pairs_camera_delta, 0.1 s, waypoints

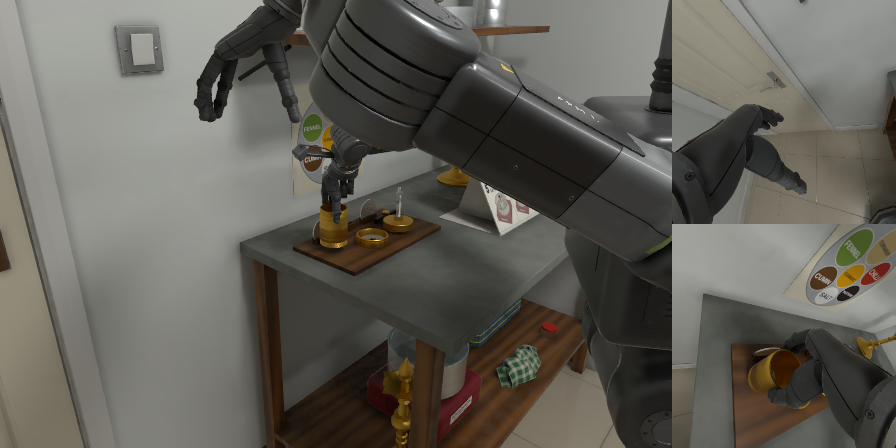R -7 -28 1171, 0 92 38, -21 -37 90, 59, tips 15 10 124, 24 84 125, 6 85 125, -10 41 58, -21 40 53. L -113 -153 686, 0 92 38, 97 9 -23, 96, tips 15 12 123, 21 -106 124, 4 -106 125, -13 -107 122, -28 -104 102. Base. Camera 530, 0 -92 -38

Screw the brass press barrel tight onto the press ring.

R: position x=+15 y=-15 z=+0 rotation rx=+0.2 ry=-5.4 rz=-2.1 grip=-15 thumb thumb_x=+1 thumb_y=+24 thumb_z=-3 index index_x=-1 index_y=-12 index_z=-1 middle middle_x=+0 middle_y=-12 middle_z=-2 ring ring_x=+0 ring_y=+0 ring_z=+0 little little_x=+0 little_y=+0 little_z=-1 | L: position x=+0 y=+0 z=-1 rotation rx=+0.0 ry=+0.1 rz=+0.0
